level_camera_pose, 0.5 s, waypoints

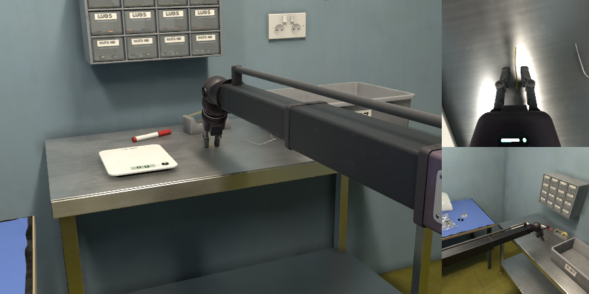R -38 376 1361, -11 86 50, 98 0 22, 18. Camera 1170, -1 28 96, 100 3 0
R490594590489586550598500522018

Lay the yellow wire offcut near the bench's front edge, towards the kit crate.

R490594590489586550598500522000
